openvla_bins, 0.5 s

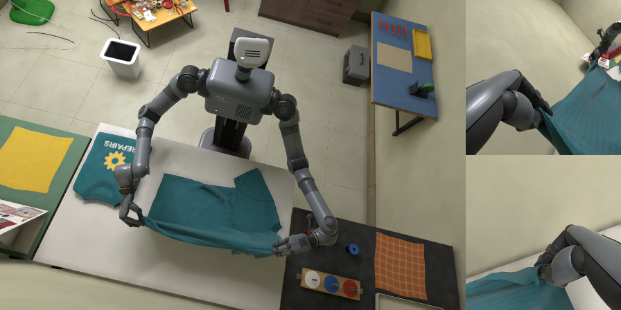R -383 284 1085, 60 70 39, -59 71 -38, 0, tips 14 41 123, 24 49 124, 6 52 125, -13 48 121. L 177 382 1074, -76 43 48, 58 11 81, 0, tips 7 -47 121, 23 -44 123, 6 -58 128, -13 -47 121. Base. Camera 1324, 13 -38 -92

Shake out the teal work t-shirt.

122 155 150 129 129 136 0 128 128 128 128 128 128 128 128 128 128 128 128 124 128 130 128 128 128 0 128 128 128 128 128 128 128 128 128 128 128 128 128 128 128
